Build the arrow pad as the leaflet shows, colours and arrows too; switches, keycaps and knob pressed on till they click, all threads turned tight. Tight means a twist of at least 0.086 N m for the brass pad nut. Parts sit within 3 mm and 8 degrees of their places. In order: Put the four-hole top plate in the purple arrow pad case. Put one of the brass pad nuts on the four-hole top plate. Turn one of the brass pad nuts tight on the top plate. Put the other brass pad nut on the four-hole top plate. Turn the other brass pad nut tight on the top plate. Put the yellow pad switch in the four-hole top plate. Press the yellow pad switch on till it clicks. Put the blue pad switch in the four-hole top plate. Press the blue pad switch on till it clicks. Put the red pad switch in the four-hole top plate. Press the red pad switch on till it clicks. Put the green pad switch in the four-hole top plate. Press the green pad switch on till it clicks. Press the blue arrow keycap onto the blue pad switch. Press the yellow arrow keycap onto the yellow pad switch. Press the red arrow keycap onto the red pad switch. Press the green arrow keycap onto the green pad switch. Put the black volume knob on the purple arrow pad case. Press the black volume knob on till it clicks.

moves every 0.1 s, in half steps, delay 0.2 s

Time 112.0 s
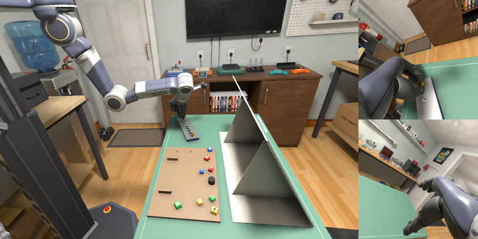C529 R442552278556577468567436462096t515488623i521606624m504606625r487607622l472604602e357486253 L495606453504600501539499408007t513465624i523442625m506443624r490457556l478458551e426567429

L497500499499578506500
L496500501499598503500
L496500501500608500500
L496500501499610498500
L496500501501602497500
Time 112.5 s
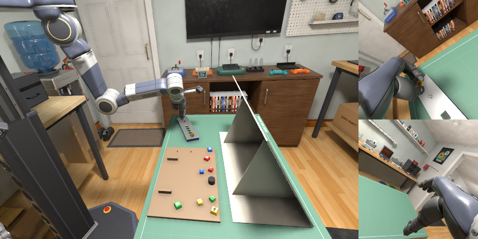C529 R442552278556577468567436462096t515488623i521606624m504606625r487607622l472604602e357486253 L495606453499600499485499401007t513464624i523442625m506442624r490457556l478458551e414571429

L496500501502594499500
L497500502502590499500
L498500504499588498500
L498500504499588498500
L498500504500594500500
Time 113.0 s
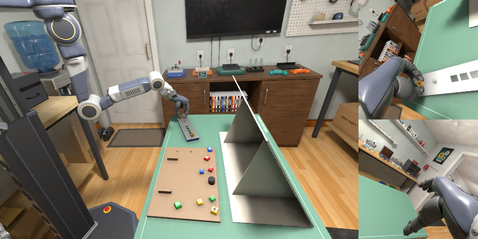C529 R442552277556577468567436462096t515488623i521606624m504606625r487607622l472604602e357486253 L495606453499600500411499454007t513464624i523442625m506442624r490457556l478458551e398573423

L498500504500598500500e542496549
L499500506499604498500
L499500506498610501500
L501500504500612500500
L501500504500612500500
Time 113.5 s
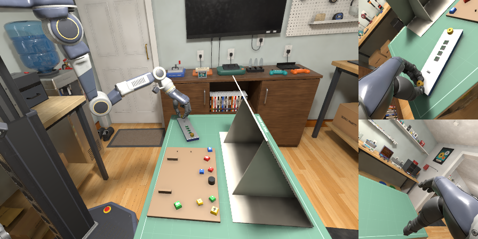C529 R442553277556577468567436462096t515488623i521606624m504606625r487607622l472604602e357486253 L495606453500600500409500541007t513464625i523442625m506442624r490457556l478458551e406572432

L501500504500610500500
L502500503498610501500
L501500502499612503500
L501500502501610502500
L501498502500592500500
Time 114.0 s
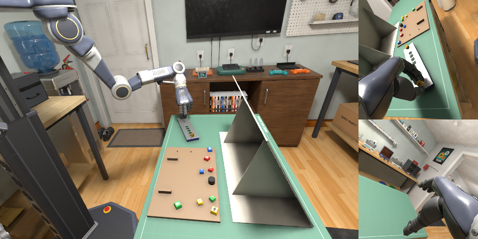C529 R442552277556577468567436462096t515488623i521606624m504606625r487607622l472604602e357486253 L495607454501600500489500599007t513464625i523442625m506443624r490457556l478458551e427560452

L501498502500570500500
L498498501503540501500t501490497i499509497
L498498501503516501500
hold
hold
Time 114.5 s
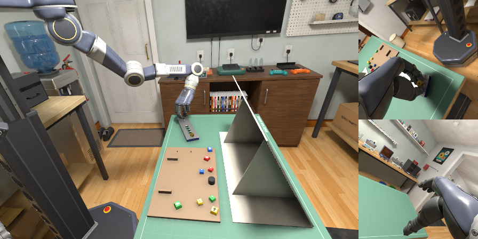C529 R442553278556577468567436462096t515488623i521606624m504606625r487607622l472604602e357486253 L495606454500600500559500581007t513464625i523442625m506442624r490457556l478458551e442549456

L498500501500498500500t501494498i499505498m500503499
L498500501500496500500t500499500i500501500m500501500
L498500501500494500500t500501500i500499500m500499500
L498500501500488500500t500503500i500497500m500497500
L498500501500460500500t500504500i500496500m500496500
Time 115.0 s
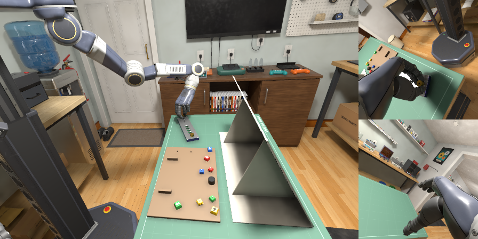C529 R442552278556577468567436462096t515488623i521606624m504606625r487607622l472604602e357486253 L495606454500600500559500580008t513465625i524442625m506442625r490457556l478458551e442548456

L497498502500430500500t500506500i500495500m500495500r500501501l500501501e452534503
L496498501500408500500t501504500i499495500r500501502
L496498501500394500500i499497500m500499500r500502506l500501504
L494498499500390500500i500500501r500501504l501503505
L494498499500390500500t501500500m500500501r500503504l501502506
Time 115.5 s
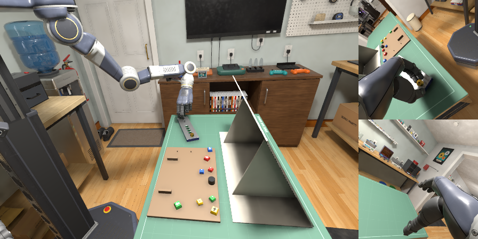C529 R442552278556577468567436462096t515488623i521606624m504606625r487607622l472604602e357486253 L495607454500600500515500599020t513471625i524436625m506436625r490458557l478459551e432556455

L496500498500390500500i500501500r500502503
L497500499500388500500r500501503l500499503
L497498499500388500500l500500502
L498498497502390499500
L498498497502398499500r500499501
